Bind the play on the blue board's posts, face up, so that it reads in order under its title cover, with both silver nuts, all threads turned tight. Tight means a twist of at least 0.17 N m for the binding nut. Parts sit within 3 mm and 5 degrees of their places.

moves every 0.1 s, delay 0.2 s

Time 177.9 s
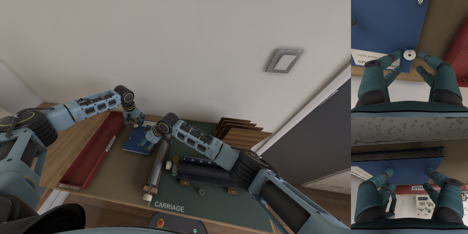C547 R462634335443581515474500403060t519462631i519538631m481538631r481462631e555591283 L441635366499600509400500491032t518524631i519476631m481477631r481523631e401565298

L492500493501428500500e501502501
L494500492500430500500e501502500
L496500492500440500500
Rt501499501 L498501493500453500500
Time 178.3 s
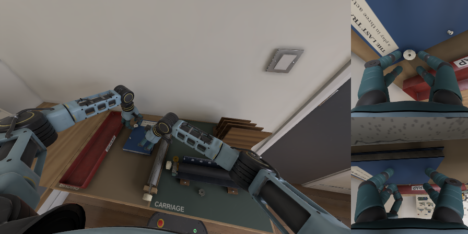C547 R462634335443581515474500403060t519462631i519538631m481538631r481462631e555591283 L438635364493600505443500418032t518524631i519476631m481477631r481523631e401565298

L499500496500472500500
L500500498
hold
hold
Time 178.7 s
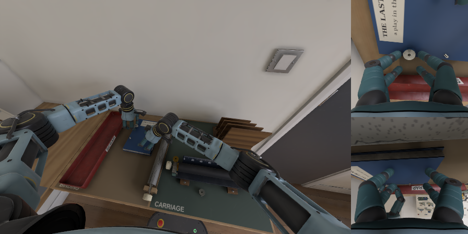C547 R462634335443581515474500403060t519462631i519538631m481538631r481462631e555591283 L437635362491600501491500400032t518524631i519476631m481477631r481523631e402566298

Ri500503500
Lt500493500i500506500m500505501r500494500
Lt500487500i500512500m500511501r500488500
Ri500503501 Li500512500m500512500
Lt500495498i500509497m500508497r500492497
Lt500487492i500522489m500518490r500482490
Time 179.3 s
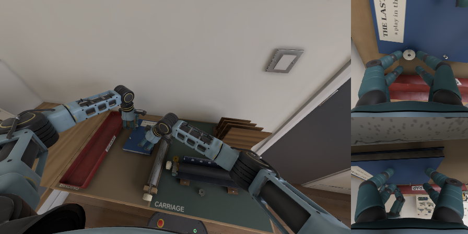C547 R462634335443581516474500404060t519462631i519538631m481538631r481462631e555591283 L437635362491600501492500400022t518519632i519480631m481480631r481519631e402566298

Lt500480488i500532481m500524484r500475484
Lt500480490i500531483m500521487r500479487
Lt500478490i500534481m500519488r500481488
Lt500478489i500534480m500520488r500480487
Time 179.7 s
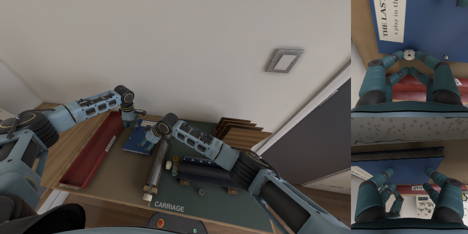C547 R462634335443581516474500404060t519462631i519538631m481538631r481462631e555591283 L437635362491600501492500400019t518517630i519482631m481494626r481505626e402566298

Lm500520487
Rt501500500
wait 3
Ri500502501 L501499501500502500500
L501499502500512500500
L502499504500525500500
